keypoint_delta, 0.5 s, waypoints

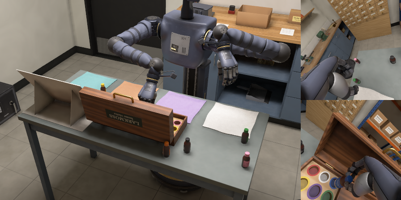R -14 927 1300, 0 100 1, -43 1 -90, 12, tips 16 32 124, 25 58 125, 6 59 125, -10 43 56, -22 42 51. L 328 763 1301, 0 100 0, -25 0 97, 36, tips 15 -22 125, 21 -73 125, 4 -73 125, -13 -73 122, -28 -74 110. Base. Camera 1885, -1 56 83, 100 1 0

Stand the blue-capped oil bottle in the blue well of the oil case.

R502522495495501487505500508t501516495i498493497m500494497r500500500l500500500 L500500500499500505501500496t500501500m500500500r500499500l500500500
